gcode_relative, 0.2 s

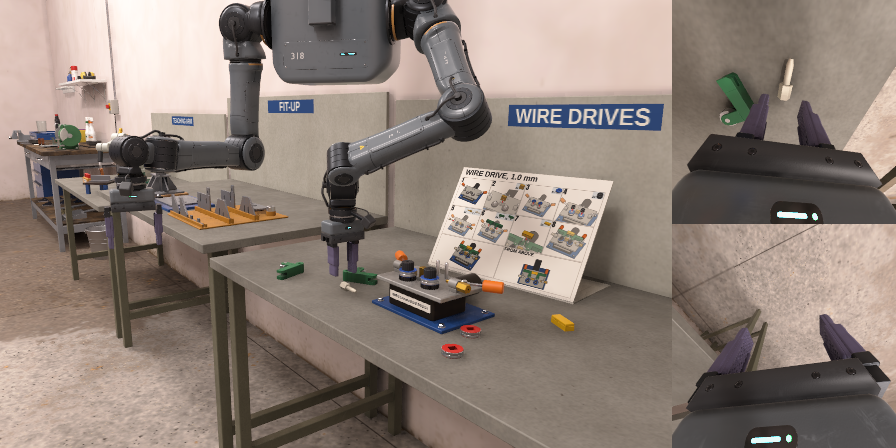R 407 -367 137, 4 1 -100, 65 -76 2, 94. L 221 84 51, 0 0 -100, 75 -66 0, 42. Base. Camera 1463 452 442, -93 -29 -21, -29 96 -1

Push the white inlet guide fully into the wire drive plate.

T2 G91 G1 X0.1 Y0.4 Z-1.6
